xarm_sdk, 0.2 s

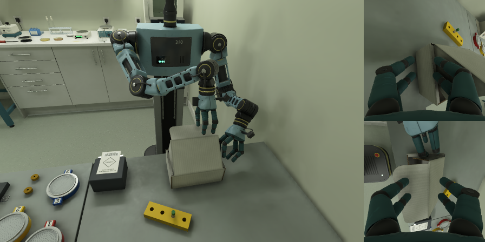R 494 98 1012, 25 1 -97, 97 5 25, 58, tips 18 -37 131, 19 37 131, -19 37 131, -19 -37 131. L 544 191 890, 54 -48 -69, -6 -84 54, 36, tips 18 26 131, 19 -26 131, -19 -26 131, -19 26 131. Base. Camera 1041 -94 1469, -78 14 -60, 15 99 4
right.set_servo_cartesian([493.8, 97.6, 1012.3, 165.4, 0.2, 93.0])
right.set_gripper_position(439)
right.move_thumb(18.4, -36.8, 130.6)
right.move_index(18.6, 37.1, 130.8)
right.move_middle(-18.6, 37.2, 130.6)
right.move_ring(-18.6, -36.8, 130.6)
left.set_servo_cartesian([544.2, 191.3, 889.8, 142.3, -28.6, 16.3])
left.set_gripper_position(273)
left.move_thumb(18.3, 25.9, 131.1)
left.move_index(18.6, -26.2, 131.0)
left.move_middle(-18.6, -25.8, 131.1)
left.move_ring(-18.6, 26.2, 130.9)
base.move(0.0, 0.0, 0.0)

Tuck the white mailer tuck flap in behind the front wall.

right.set_servo_cartesian([496.0, 98.4, 989.0, 167.5, 0.2, 92.6])
right.set_gripper_position(442)
right.move_thumb(18.4, -36.9, 130.6)
right.move_index(18.6, 37.4, 130.8)
right.move_middle(-18.6, 37.5, 130.6)
right.move_ring(-18.6, -37.1, 130.6)
left.set_servo_cartesian([544.8, 192.0, 881.9, 143.6, -28.8, 15.7])
left.set_gripper_position(274)
left.move_thumb(18.3, 26.1, 131.2)
left.move_index(18.6, -26.3, 131.6)
left.move_middle(-18.6, -25.8, 131.5)
left.move_ring(-18.6, 10.5, 127.2)
base.move(-0.1, 0.0, 0.0)
